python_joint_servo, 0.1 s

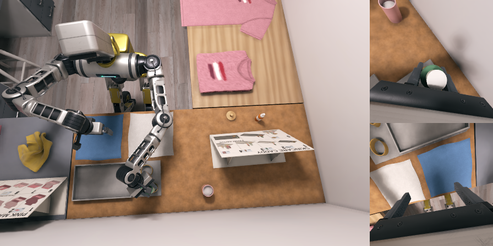R joints 121 15 -92 86 -60 98 -108, 403 -17 226, 0 0 -100, 0 -100 0, 110. L joints 89 15 -68 49 -137 97 -108, 666 235 133, 36 38 -85, 73 -68 0, 41. Torso joints 241. Base. Camera 577 383 1123, -25 1 -97, -2 100 1
right.servo_j([2.112, 0.270, -1.605, 1.506, -1.055, 1.710, -1.878])
right.gripper.move(0.110)
left.servo_j([1.556, 0.268, -1.182, 0.851, -2.387, 1.694, -1.890])
left.gripper.move(0.041)
torso.move(0.241)
base.move(0.000, 0.000, 0.000)

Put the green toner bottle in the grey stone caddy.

left.servo_j([1.516, 0.283, -1.195, 0.878, -2.393, 1.668, -1.864])
left.gripper.move(0.030)
